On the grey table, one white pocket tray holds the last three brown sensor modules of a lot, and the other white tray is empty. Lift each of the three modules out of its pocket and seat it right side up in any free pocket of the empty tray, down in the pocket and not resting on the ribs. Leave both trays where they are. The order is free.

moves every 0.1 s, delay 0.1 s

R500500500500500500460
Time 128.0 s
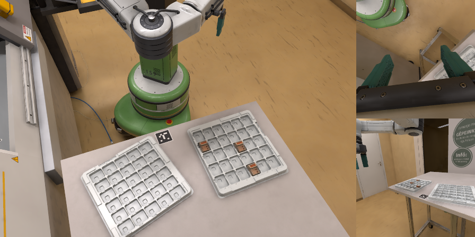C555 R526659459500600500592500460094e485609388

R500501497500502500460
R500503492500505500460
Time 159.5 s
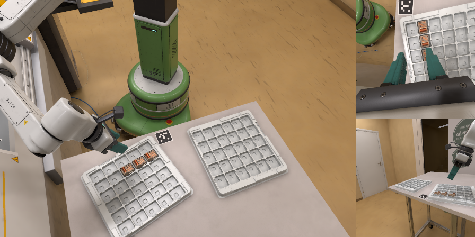C555 R458681352535590524557500418040e375623392

hold
hold
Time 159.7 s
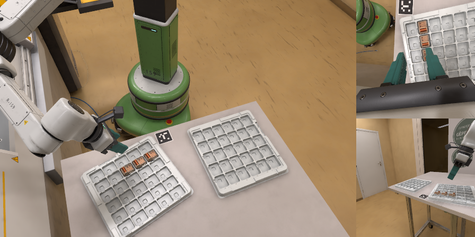C555 R458681352535590524557500418040e375623392

hold
hold
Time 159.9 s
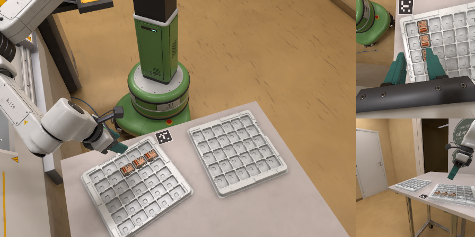C555 R458681352535590524557500418040e375623392

done
